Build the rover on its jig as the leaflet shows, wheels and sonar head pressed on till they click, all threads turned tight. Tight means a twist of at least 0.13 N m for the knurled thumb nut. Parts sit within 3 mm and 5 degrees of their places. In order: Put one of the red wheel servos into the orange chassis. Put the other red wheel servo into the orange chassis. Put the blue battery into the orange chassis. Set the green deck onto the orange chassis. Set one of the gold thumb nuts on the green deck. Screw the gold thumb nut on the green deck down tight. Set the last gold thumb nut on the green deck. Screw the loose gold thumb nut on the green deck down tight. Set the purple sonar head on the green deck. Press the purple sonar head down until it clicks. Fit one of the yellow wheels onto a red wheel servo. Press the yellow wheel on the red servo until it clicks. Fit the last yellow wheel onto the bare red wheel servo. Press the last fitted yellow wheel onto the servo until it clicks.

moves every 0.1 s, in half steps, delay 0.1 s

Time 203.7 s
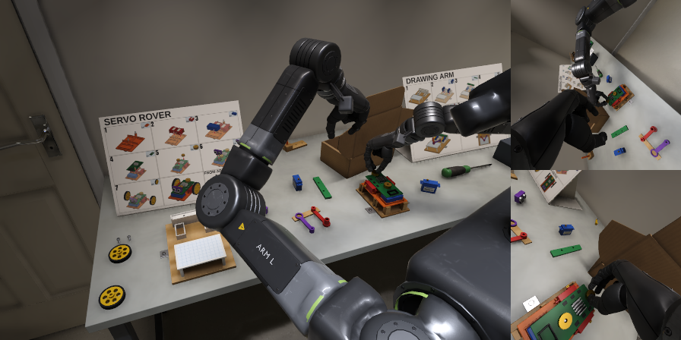C534 R587641456500600500448500586007t515536624i524558626m506558625r490540566l479539560e675584417 L546588419492595529404500472022t515479624i516428625m506456574r490460566l478461559e484590360

R499506494500610500500e417478550
R498506493500618500500
R498506493500620500500t501500500e387480550
R498506493500620500500
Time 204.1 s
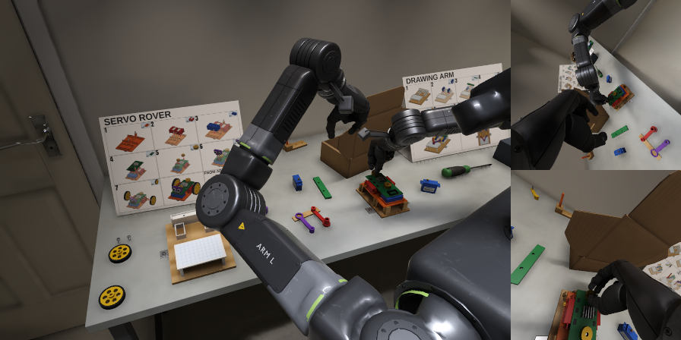C534 R587641456500600501523500597008t514536624i524558626m507559626r490540566l479539560e656580426 L546588419492595529404500472022t515479624i516428625m506456574r490460566l478461559e484590360

R498504493498606499500e405488529
R498496493498564499500e443478512
R499490494500512500500m499499501
R501490496502450501500e540488487
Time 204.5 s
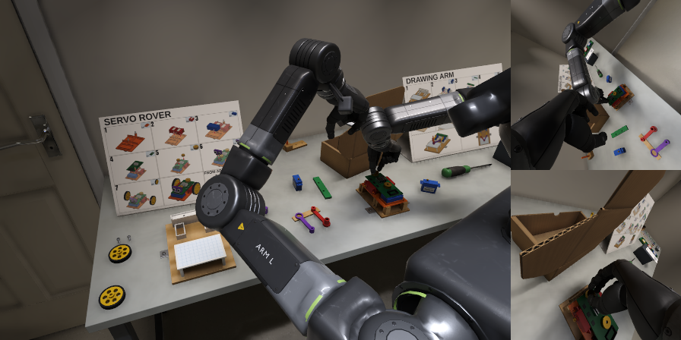C534 R587641456501600499573500569008t515536624i524558626m507559627r490540566l479539560e644577430 L546588419492595529404500472022t515479624i516428625m506456574r490460566l478461559e484590360

R502494497500404503500m500499499
R502496497499384502500
R501496496500382500500
R500496497502384501500
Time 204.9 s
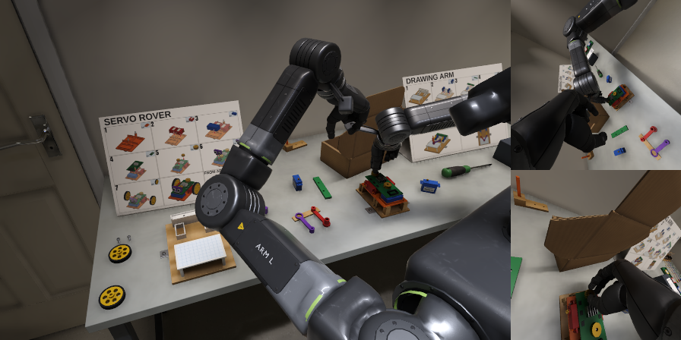C534 R587641456500600499518501598007t515536624i524558626m506558626r490540566l479539560e663579423 L547588419492595529404500472022t515479624i516428625m506456574r490460566l478461559e484590360

R498496499502386501500
R500496500502396501500
R500496500500406503500e549514465 Le500500500
R500496497500412503500
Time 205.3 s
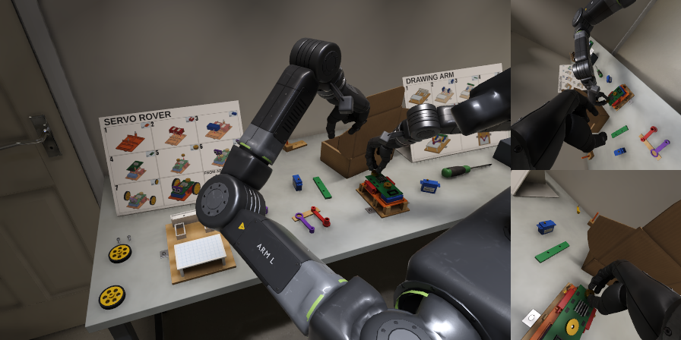C534 R587641456501600500445501583007t515536624i524558626m507558626r490540566l479539560e677585415 L546588419492595529404500472022t515479624i516428625m506456574r490460566l478461559e484590360

R498494499500416503500
R500496500500418503500
R502496501500416503500
R500496500502414501500
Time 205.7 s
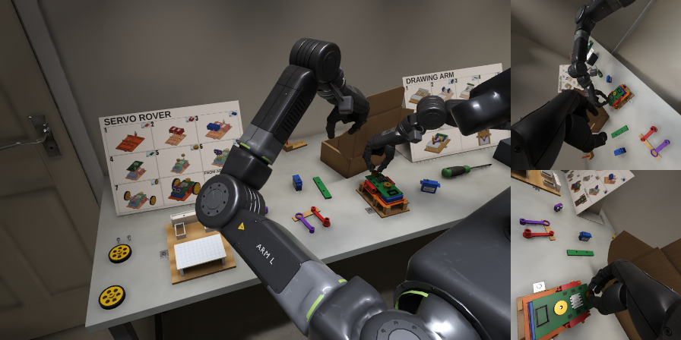C534 R587640456500600500408500538007t515536624i524558626m507558626r490540566l479539560e679586414 L546588419492595529404500472022t515479624i516428625m506456574r490460566l478461559e484590360

R498496499500410500500
R497498498500400500500
R497498498500392500500
R497504498502420501500
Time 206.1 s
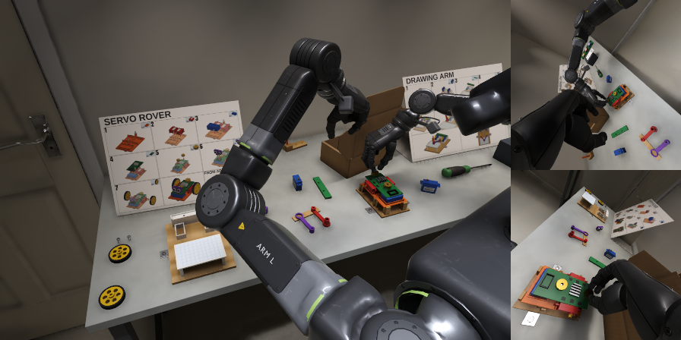C534 R587640456500600500404500474007t515536624i524558626m507558626r490540566l479539560e669587421 L546588419492595529404500472022t515479624i516428625m506456574r490460566l478461559e483590360

R498512496
R502512497500528500500e522500487
R504506495500582500500e558492463
R504504495500602500500
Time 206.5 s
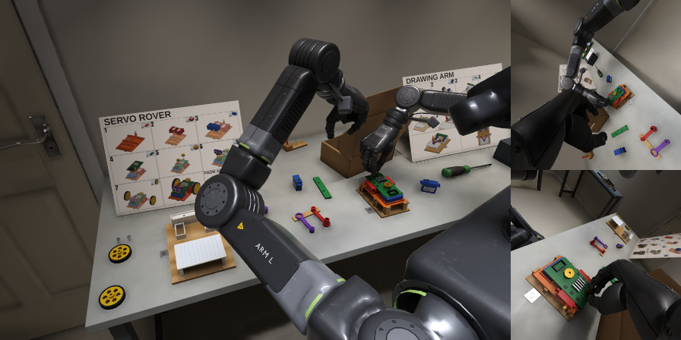C534 R587642457500600500407500464007t515536624i524558626m507558626r490540566l479539560e671587420 L546588419492595529404500472022t515479624i516428625m506456574r490460566l478461559e484590360

R502502494500596500500m500499499e551490463
R501504496500588500500
R498504496500584500500
R499504494500582500500t501499501m499497499
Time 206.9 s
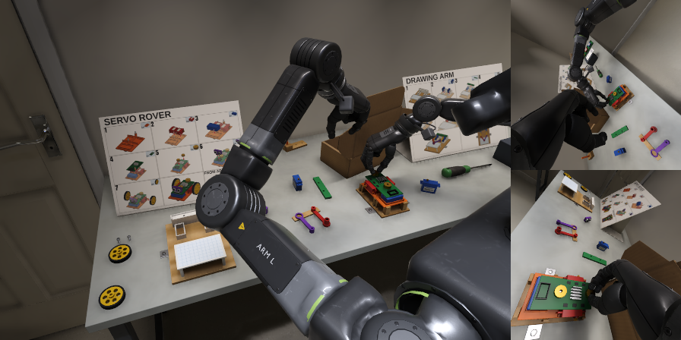C534 R587642456500600500404500529007t514536624i524557625m507559626r490540566l479539560e679586414 L546588419492595529404500472022t515479624i516428625m506456574r490460566l478461559e484590360

R499502494500582500500e503492500
R499502494500586500500
R498502496500588500500i500501500m500497499e472482517
R498502496502594501500t502498500
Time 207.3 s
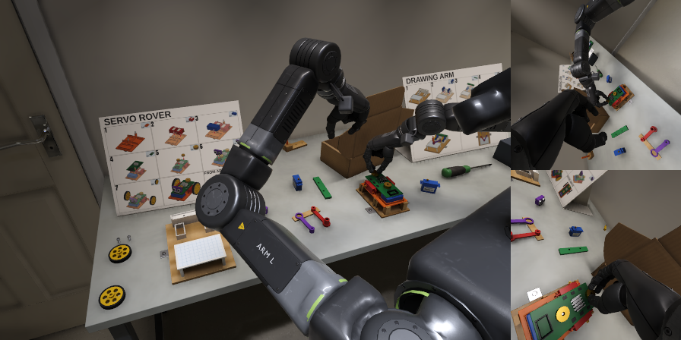C534 R587642456500600499435501576007t514536625i524557625m506559626r490540566l479539560e677583415 L546588419492595529404500472022t515479624i516428625m506456574r490460566l478461559e484590360

R496502495503602500500i499502500m500497499
R496502495501612498500e411468551
R495502496500618500500m500496499
R495502496500620500500i500501500e387474547
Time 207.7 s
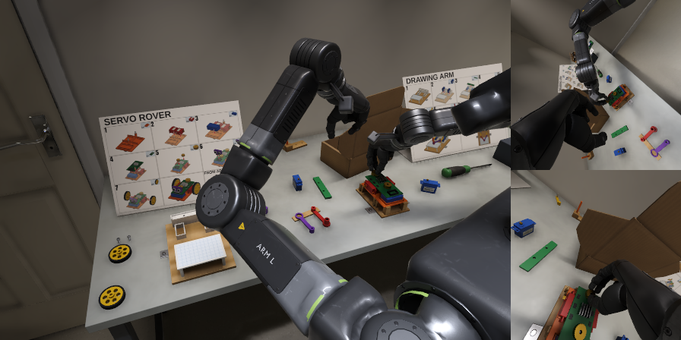C534 R587642456500600499502501600008t515536624i523558625m506559626r490540566l479539560e661578424 L546588419492595529404500472022t515479624i516428625m506456574r490460566l478461559e484590360

R495502496501620498500
R495502496501606498500i501499500
R496500495503566500500t503500500m501497498
hold
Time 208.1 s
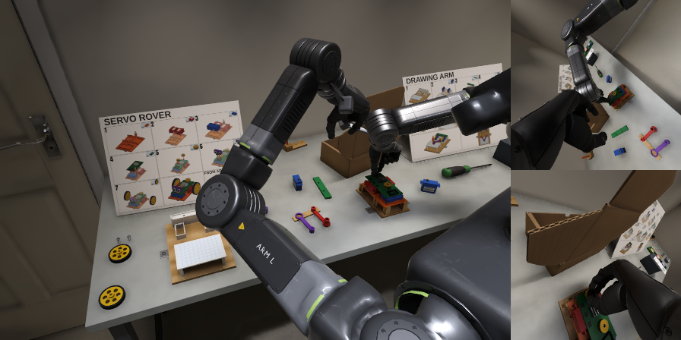C534 R587642456500600499571500571009t514535624i524559625m506559626r490540566l479539560e644577430 L546588419492595529404500472022t515479624i516428625m506456574r490460566l478461559e484590360

R495502496
hold
R494500498m499495498
R494494498e496490499
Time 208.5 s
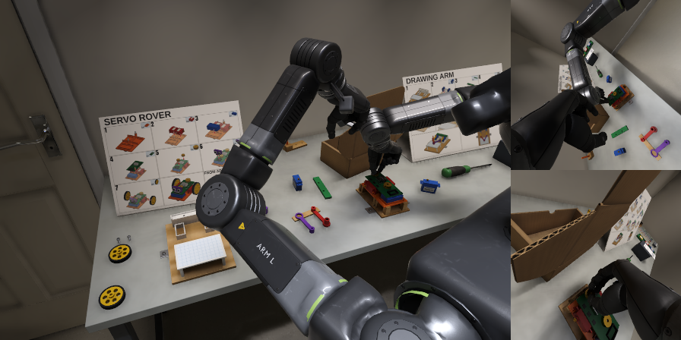C534 R587642456501600500574500567008t515536624i524558625m507559626r490540566l479539560e644577430 L547588419492595529404500472022t515479624i516428625m506456574r490460566l478461559e484590360

R494486498
R497484498502468501500m499494498
R498488496502422501500t501500501
R501494496499390502500t499500500e597504468
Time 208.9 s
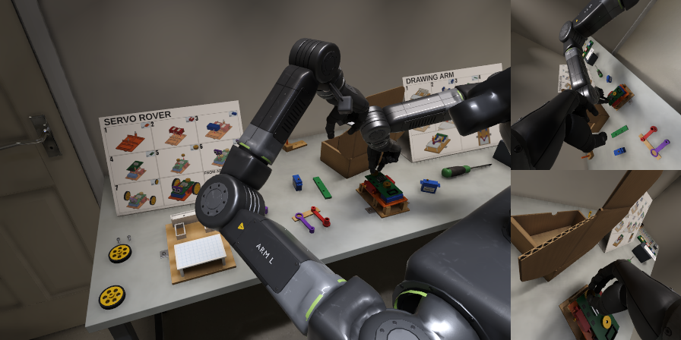C534 R586641456500600500563500578007t517535624i524558625m506556625r490540566l479539560e649576428 L546588419492595529404500472022t515479624i516428625m506456574r490460566l478461559e484590360

R502496497500382500500t498501500m500501500
R502498497500382500500m501504501
R500498497502384501500
R498496499500390503500e584526448
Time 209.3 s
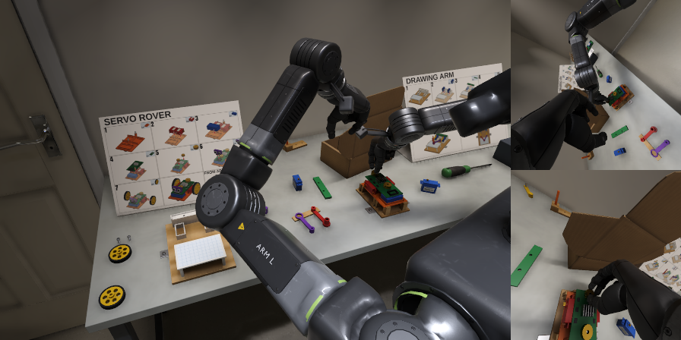C534 R587641456501600499487501599007t515536624i524558625m506556625r490540566l479539560e670580419 L547588419492595529404500472022t515479624i516428625m506456574r490460566l478461559e484590360

R501496498500400503500
R501496498500410503500
R501498498499416502500
R500496500500418500500
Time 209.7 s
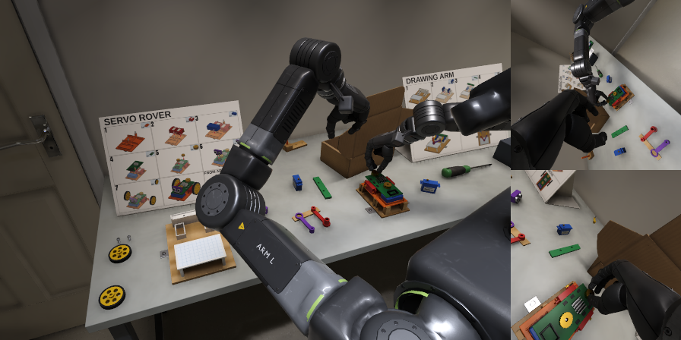C534 R587640455501600500427501568007t515536624i524558625m507558625r490540566l479539560e679584413 L546588419492595529404500472022t515479624i516428625m506456574r490460566l478461559e483590360

R499496502502420501500
R498498499502418501500
R498496499500416503500
R498496499499410502500e463518529
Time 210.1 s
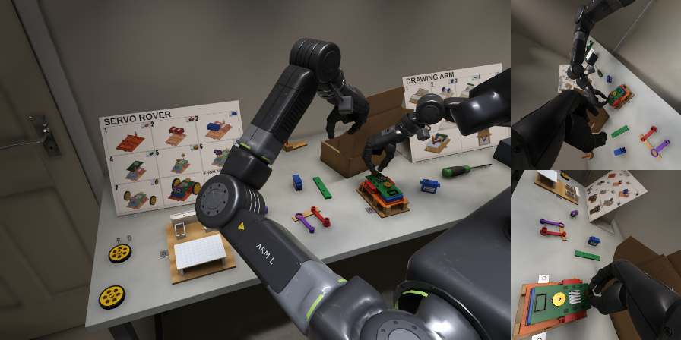C534 R587640456501600500402501518007t515536624i524558625m507558625r490540566l479539560e677585415 L546588419492595529404500472022t515479624i516428625m506456574r490460566l478461559e483590360

R498498499500400500500
R498502496500398500500
R497506498502432501500
R500512497502484501500
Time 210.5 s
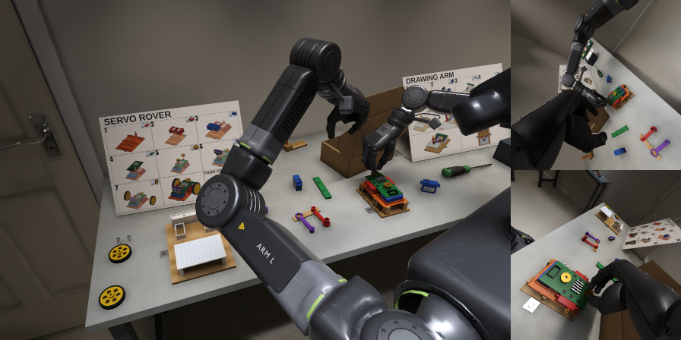C534 R587641456500600500411500454007t515536624i524558625m507558625r490540566l479539560e666588423 L546588419492595529404500472022t515479624i516428625m506456574r490460566l478461559e484590360

R502510497501546498500
R504504495501590498500
R504504495500602500500m499501501
R502504497500594500500e551494463
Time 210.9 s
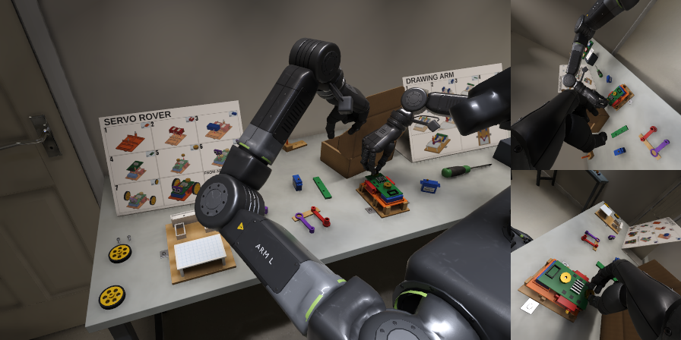C534 R587642456500600500401500488007t515536624i524558625m507558624r490540566l479539560e675589417 L546588419492595529404500472022t515479624i516428625m506456574r490460566l478461559e484590360

R501506498500588500500t501499500
R501506496500586500500m500500502
R501506496500584500500
R501506496500584500500e499488502
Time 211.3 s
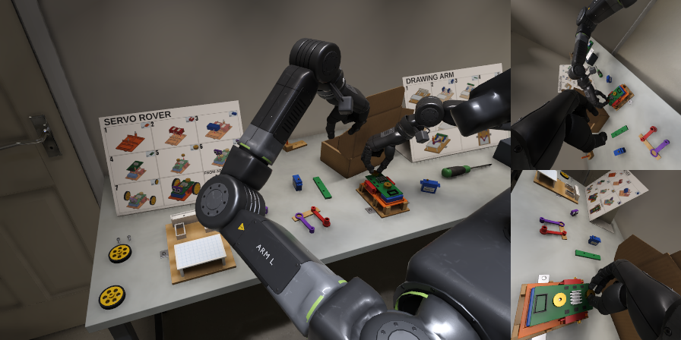C534 R587642456500600500411500546007t515536624i524558625m506557625r490540566l479539560e679588413 L546588419492595529404500472022t515479624i516428625m506456574r490460566l478461559e484590360

R501506496500588500500
R499506494500590500500
R499506494500598500500
R499506494500606500500e427476547
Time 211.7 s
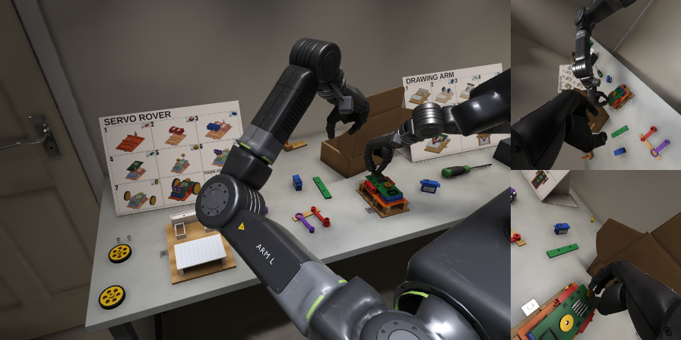C534 R587642456500600500454500589007t515535624i524558625m506557625r490540566l479539560e674585417 L546588419492595529404500472022t515479624i516428625m506456574r490460566l478461559e484590360

R498506493500614500500m501502502
R498506493500618500500
R498506493500620500500e389486547
R498506493500620500500e389484537
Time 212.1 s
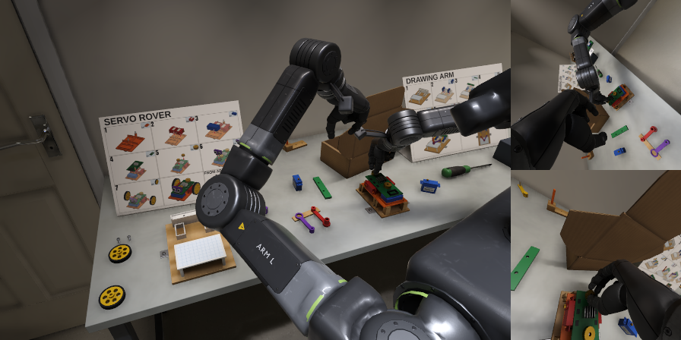C534 R587642456500600501531499595008t515535624i524558625m507558626r490540566l479539560e654580427 L546588419492595529404500472022t515479624i516428625m506456574r490460566l478461559e484590360

R498500493500592500500e419480521
R496492495500546500500
R499490494499484502500m499499500e509484494
R501492496499428502500m499498499e559492482
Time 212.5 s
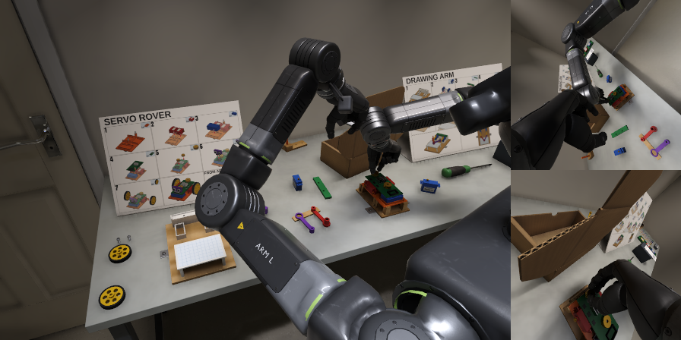C534 R586641456501600500573500569009t515535624i524558625m507560627r490540566l479539560e645577429 L546588419492595529404500472022t515479624i516428625m506456574r490460566l478461559e484590360

R502494497500394500500e596508472
R502496497500382500500m500499499
R500496497502382501500
R500496497500384503500
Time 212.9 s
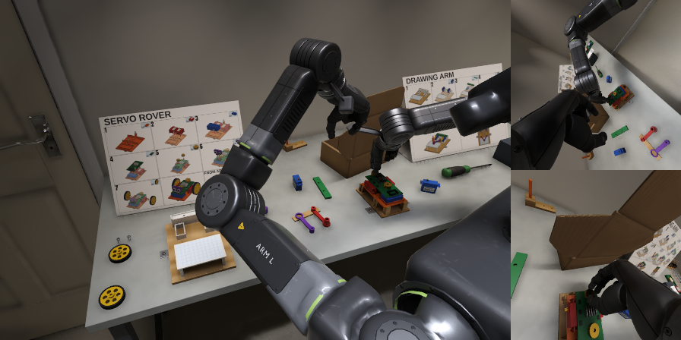C534 R587641456501600499509501600008t515535624i524558625m506558626r490540566l479539560e665580422 L547588419492595529404500472022t515479624i516428625m506456574r490460566l478461559e484590360

R500496497502392501500
R500496500502400501500e563520460
R500498500500408503500
R500498500499414502500
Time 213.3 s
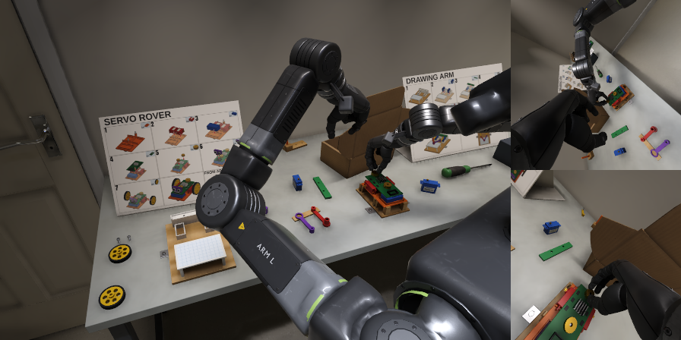C534 R587640456501600500439501580008t515535624i524558625m506558626r490540566l479539560e678585414 L546588419492595529404500472022t515479624i516428625m506456574r490460566l478461559e484590360

R500498500499416502500
R500496500500416503500
R500496500502416501500
R498496499502412501500
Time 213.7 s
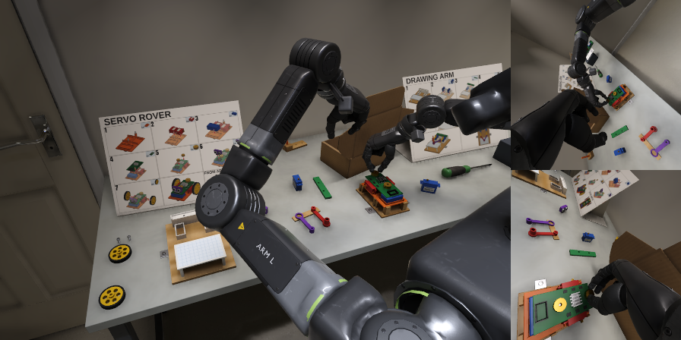C534 R587641456500600500405500532008t515535624i524558625m506558626r490540566l479539560e678586414 L546588419492595529404500472022t515479624i516428625m506456574r490460566l478461559e484590360

R497496498500408500500
R498498499500398500500
R498500499499398502500e432500544
R497508498500434503500
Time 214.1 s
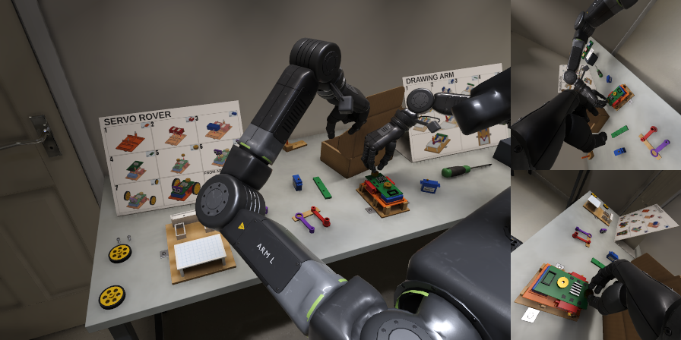C534 R587640456501600500406501467008t515535624i524558625m506558626r490540566l479539560e667587422 L546588419492595529404500472022t515479624i516428625m506456574r490460566l478461559e483590360

R498512496502490501500
R502510494501552498500
R504502495501592498500
R504502495500600500500
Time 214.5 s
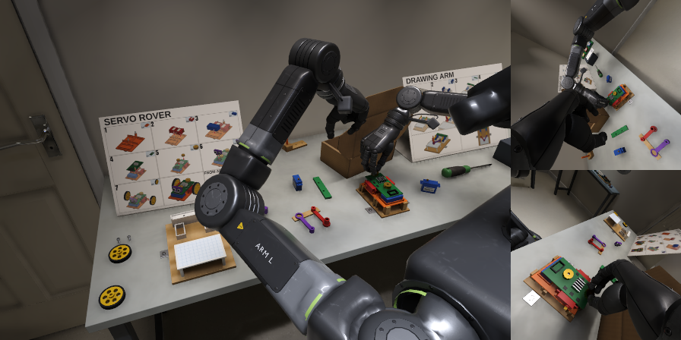C534 R587642456500600500404500471008t514536624i524557625m506558626r490540566l479539560e672588419 L546588419492595529404500472022t515479624i516428625m506456574r490460566l478461559e484590360

R501504496500594500500t501500500e545492467
R500504497500586500500m500498499
R498502496500584500500
R499502494500582500500t501501500m500497499
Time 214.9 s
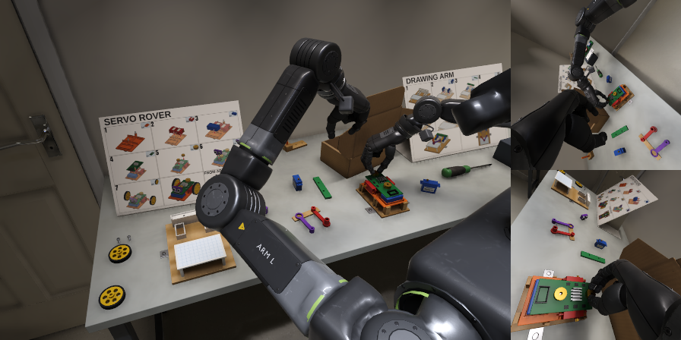C534 R587642456501600500406501534008t515535624i524557625m506559626r490540566l479539560e679586414 L546588419492595529404500472022t515479624i516428625m506456574r490460566l478461559e484590360

R499502494500584500500i500501501
R498502496502586501500
R498502496503588500500m500496498e469486524
R498502496501596498500
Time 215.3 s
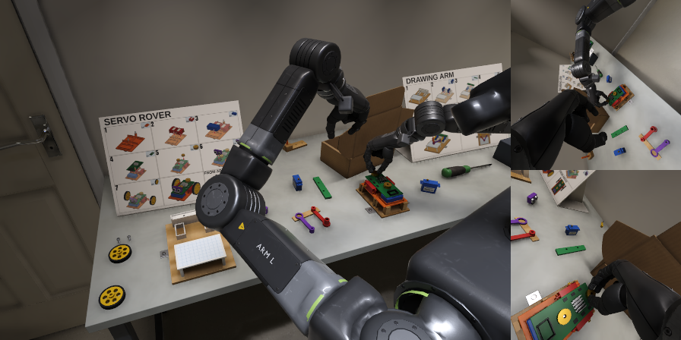C534 R587642456500600499440500580008t514536624i524557626m506559626r490540566l479539560e676585415 L546588419492595529404500472022t515479624i516428625m506456574r490460566l478461559e484590360

R498502496500606500500t502501500i500502500
R496502495502614501500e407472553
R496502495503618500500m499496498
R495502496501620498500m499495498
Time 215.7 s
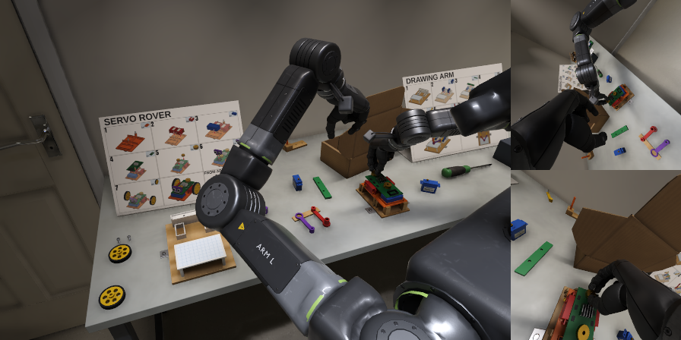C534 R587642456499600500511500599008t514536624i524558625m507559626r490540566l479539560e660580425 L546588419492595529404500472022t515479624i516428625m506456574r490460566l478461559e484590360

R495502496501620498500e391492538
R495500496501590498500e418488523
R495500496501546498500m500495498
Rm500494498
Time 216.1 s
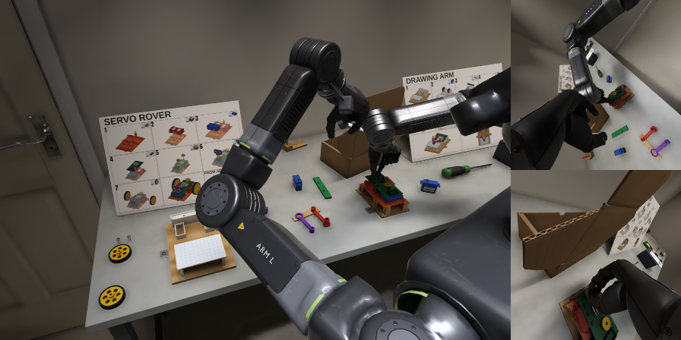C534 R587642456501600500572500569009t514536624i524559625m506559626r490540566l479539560e644578430 L546588419492595529404500472022t515479624i516428625m506456574r490460566l478461559e484590360

hold
Rt502501500i500499500
Rm500493497
R497498498
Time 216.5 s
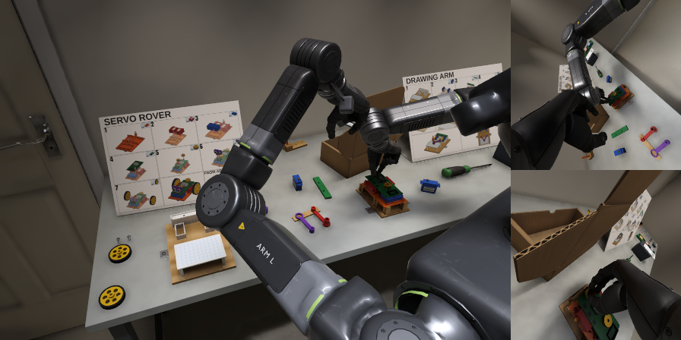C534 R587642456501600500574500567008t515536624i524559626m506559626r490540566l479539560e643578430 L546588419492595529404500472022t515479624i516428625m506456574r490460566l478461559e484590360

R497492498e501492498
R497484498502490501500e506478495
R497484498500450503500t502501500m500493497e538472483
R498490496500408503500t501500500e581498476
R501496496502386501500t499500500e605522467
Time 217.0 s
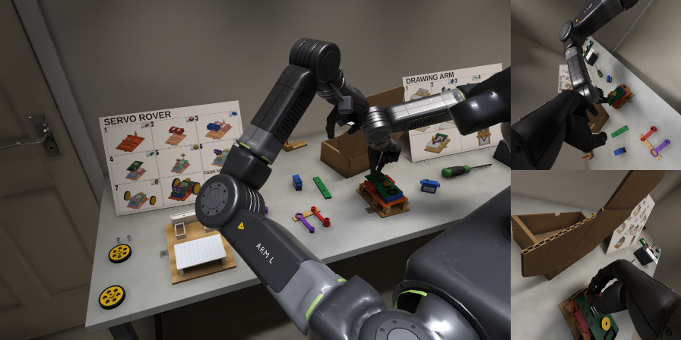C534 R587641456500600499557500582005t517537624i524558626m506555624r490540566l479539560e651575427 L546588419492595529404500472022t515479624i516428625m506456574r490460566l478461559e484590360

R501498496502380501500t498499500m500498499
R500498497500382500500m500499500e606530450
R500496497500386500500m500503501
R501496498500396500500m500505502
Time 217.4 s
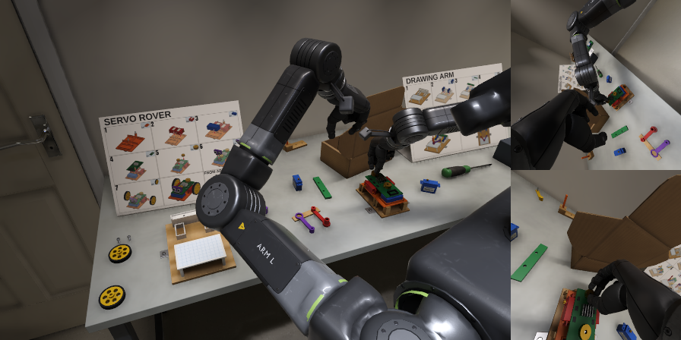C534 R587641456500600500479501598005t515536624i524558626m506553624r490540566l479539560e672581418 L546588419492595529404500472022t515479624i516428625m506456574r490460566l478461559e484590360

R501496498500404500500
R501498498499412502500e529514475
R500498500499418502500
R502498501500420503500
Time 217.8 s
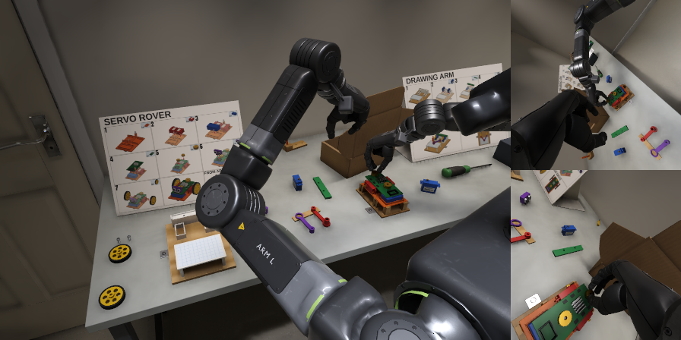C534 R587640456501600499423501564007t515536624i524558626m506557625r490540566l479539560e679584413 L546588419492595529404500472022t515479624i516428625m506456574r490460566l478461559e484590360

R500498500502420501500
R500496500502418501500
R498496499500416500500e472514524
R498498499500406500500e456522535
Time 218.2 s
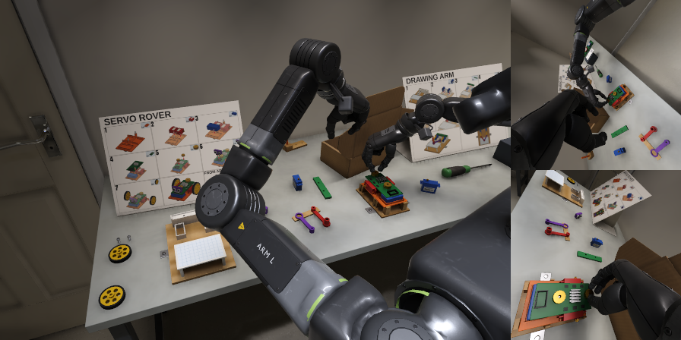C534 R587640456500600500401500513007t515536624i524558626m506557625r490540566l479539560e676586416 L546588419492595529404500472022t515479624i516428625m506456574r490460566l478461559e483590360

R498498496500392500500
R497500498499408502500
R498510496500450500500
R501514496501510498500
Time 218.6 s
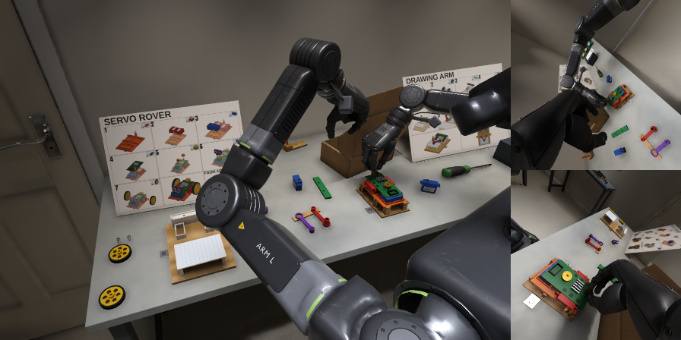C534 R587641456500600499413500452007t515536624i524558626m506557625r490540566l479539560e665589423 L546588419492595529404500472022t515479624i516428625m506456574r490460566l478461559e484590360

R502508497501568498500
R504506498500598500500
R504506498500600500500m500501501
R502506497500592500500m500501501
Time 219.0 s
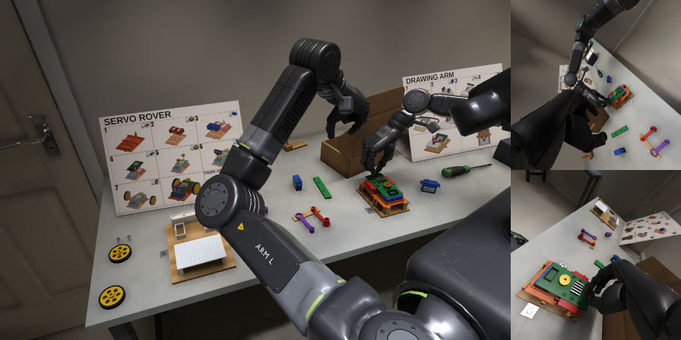C534 R587642456500600500400500494007t515536624i524558626m506557624r490540566l479539560e675589417 L546588419492595529404500472022t515479624i516428625m506456574r490460566l478461559e484590360

R501506496501586498500e531490476
R501506496501584498500m500501502
R500506493500584500500
R500506493500586500500
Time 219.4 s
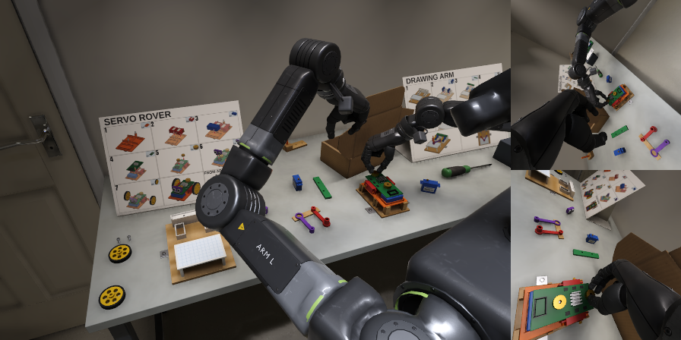C534 R587642456501600500414500551007t515536624i524558626m506557624r490540566l479539560e679588413 L546588419492595529404500472022t515479624i516428625m506456574r490460566l478461559e484590360

R499506494500590500500e480486517
R499506494500592500500m500501502
R499506494500602500500
R499506494500614500500
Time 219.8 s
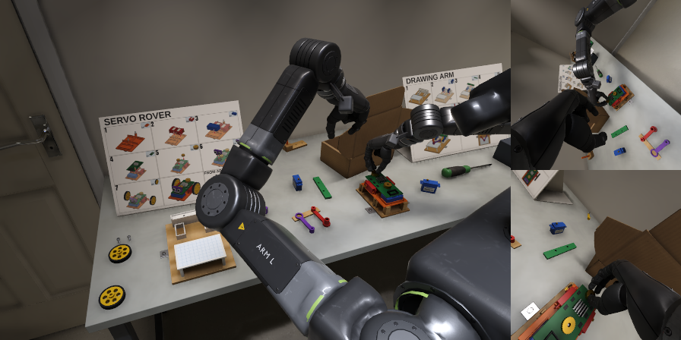C534 R587642456500600500460500592007t515536624i524558626m506558625r490540566l479539560e672585418 L546588419492595529404500472022t515479624i516428625m506456574r490460566l478461559e484590360

R499506494500620500500e398480556
R499506494500620500500
R498506493500620500500m500502501e390488542
R496504495500610500500e401486531
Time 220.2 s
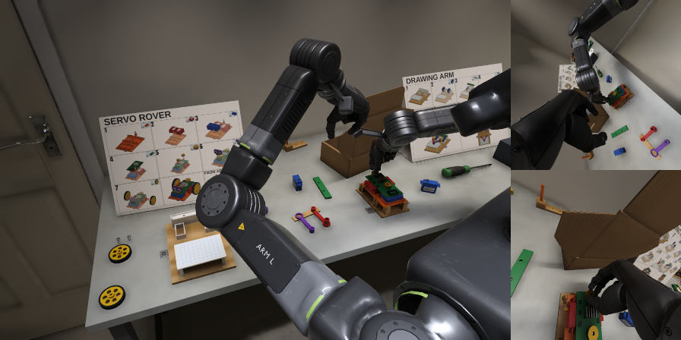C534 R587642456500600500540500592008t515536624i524558626m506558626r490540566l479539560e652582428 L546588419492595529404500472022t515479624i516428625m506456574r490460566l478461559e484590360

R496496495500570500500
R499490494500518500500m500500501
R501490496500456500500m500499500
R502492497500408500500m500498499
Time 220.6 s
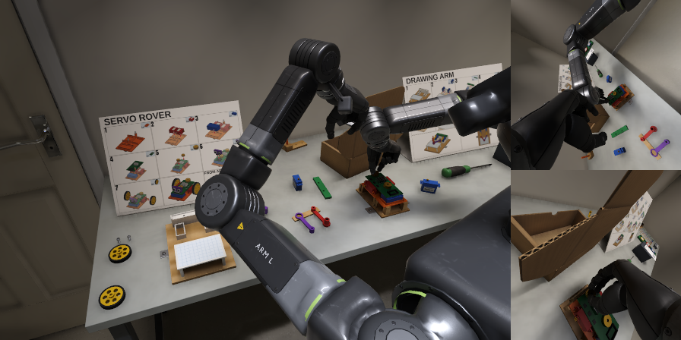C534 R586641456500600500570500572009t515536624i524558626m506560627r490540566l479539560e647580429 L546588419492595529404500472022t515479624i516428625m506456574r490460566l478461559e484590360

R501496496499384502500e601504463
R501496496500382503500
R500496497502380501500
R500498497502382501500
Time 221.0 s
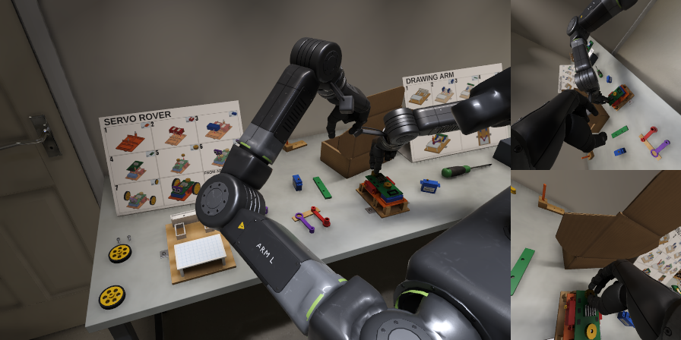C534 R587641456500600499499501600008t515536624i524558626m506558626r490540566l479539560e668583421 L547587419492595529404500472022t515479624i516428625m506456574r490460566l478461559e484590360

R498498499502392501500
R500496500500406503500
R500496500499412502500
R500496500499414502500e517504488
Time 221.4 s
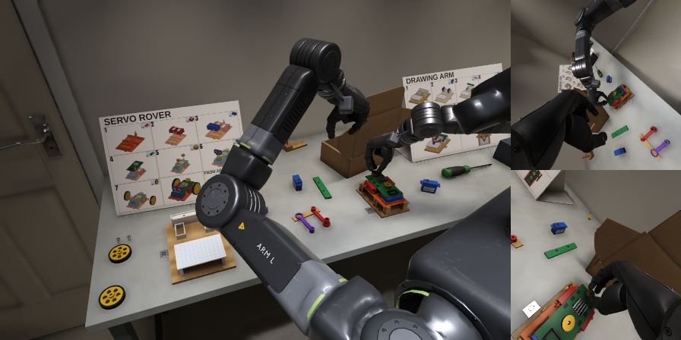C534 R587641456501600500432501574008t515536624i524558626m506558626r490540566l479539560e679587414 L546588419492595529404500472022t515479624i516428625m506456574r490460566l478461559e484590360

R500496500500416503500
R500496500500418503500
R498496499502416501500
R498496499502414501500e467516527
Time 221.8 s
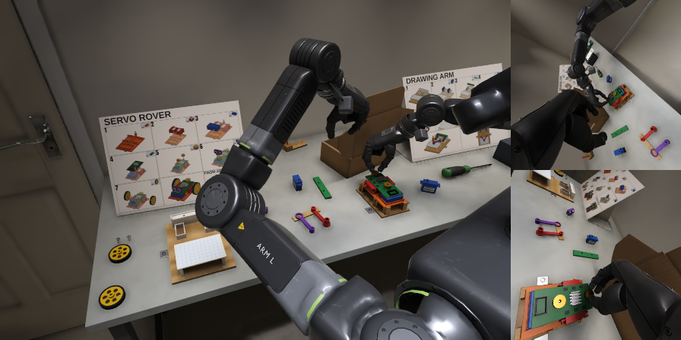C534 R587641456501600499403501524008t515536624i524558626m506558626r490540566l479539560e677587415 L546588419492595529404500472022t515479624i516428625m506456574r490460566l478461559e483590360

R498498499500406500500
R500500497500394500500
R497502498500414503500
R498512496
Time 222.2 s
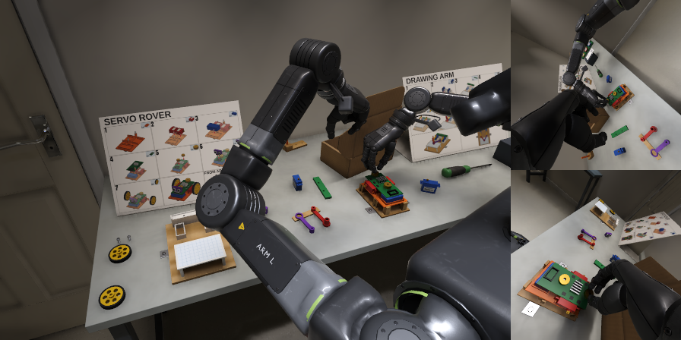C534 R587641456500600500409500458008t515536624i524558626m506558626r490540566l479539560e666590423 L546588419492595529404500472022t515479624i516428625m506456574r490460566l478461559e484590360

R501512496501522498500
R502506497501578498500
R502504494501602498500
R501502496500600500500
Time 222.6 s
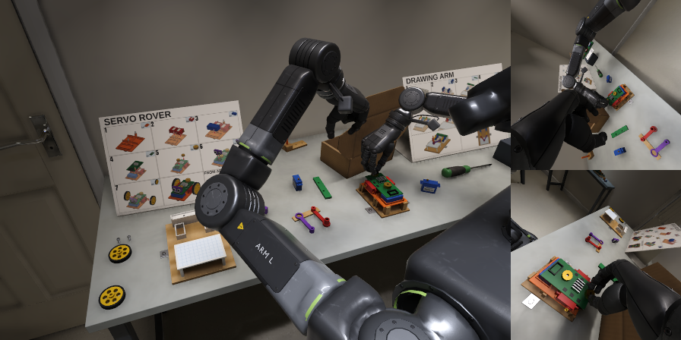C534 R587642456500600500402500481007t513537624i524558626m506558626r490540566l479539560e674591418 L546588419492595529404500472022t515479624i516428625m506456574r490460566l478461559e484590360

R499502494500592500500t502499501
R499502494500588500500e527494478
R499504494500586500500t503499501
R499504494502586501500t503498500m500498499e505488496
